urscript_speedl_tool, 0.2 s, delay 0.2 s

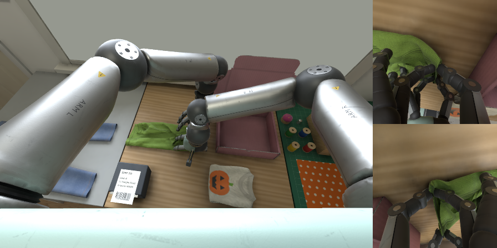R 34 686 313, -1 98 22, -97 -6 23, 0, tips 0 -12 143, 23 81 144, 0 5 142, -23 84 143. L 42 643 395, -11 98 -16, 99 10 -8, 0, tips 0 12 144, 23 -78 145, 0 -6 144, -23 -77 145. Base. Head 0 57. Camera 704, 0 84 54, 100 0 0

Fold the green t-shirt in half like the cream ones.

speedl(in_tool([0.002, 0.005, -0.001, 0.00, 0.00, 0.00]), a=5) # right
rq_move(255) # right
set_thumb([0.000, 0.000, 0.000]) # right
set_index([0.000, 0.000, 0.000]) # right
set_middle([0.000, -0.005, -0.004]) # right
set_ring([0.000, 0.000, 0.000]) # right
speedl(in_tool([-0.002, 0.001, -0.001, 0.00, 0.00, 0.00]), a=5) # left
rq_move(255) # left
set_thumb([0.000, 0.000, 0.000]) # left
set_index([0.000, 0.000, 0.000]) # left
set_middle([0.000, 0.000, 0.000]) # left
set_ring([0.000, 0.000, 0.000]) # left
set_base([0.000, 0.000, 0.00])
set_head([0.00, 0.00])
